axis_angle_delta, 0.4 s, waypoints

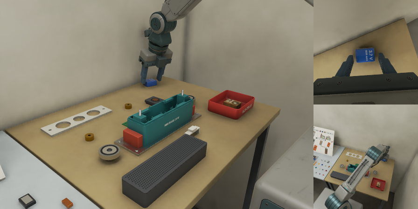R 740 -132 828, 29 -7 -95, -21 -98 0, 60. Camera 69 514 1138, 64 -65 -41, -70 -71 2

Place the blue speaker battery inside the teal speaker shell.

position: 0.2 -0.1 -0.6; rotation: -0.06 -0.97 0.24 0.5
